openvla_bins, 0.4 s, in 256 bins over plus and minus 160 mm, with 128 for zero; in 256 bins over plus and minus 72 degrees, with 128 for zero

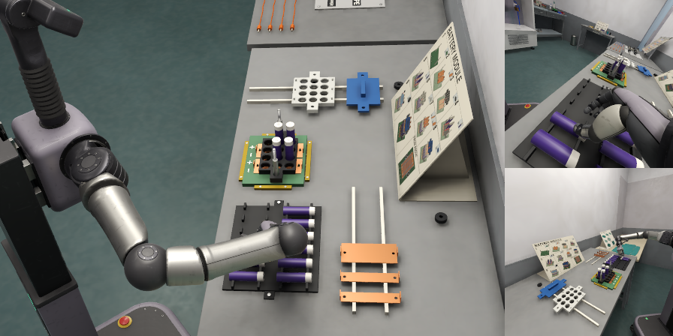R 6 185 1587, -41 63 66, 11 -68 72, 13, tips 12 21 104, 12 57 105, 6 36 62, -8 34 55. Base. Camera 1263, -9 -74 -67

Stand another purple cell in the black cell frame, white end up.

129 132 131 128 128 128 41 128 128 128 128 128 128 128 128 128 128 128 128 128 128 128
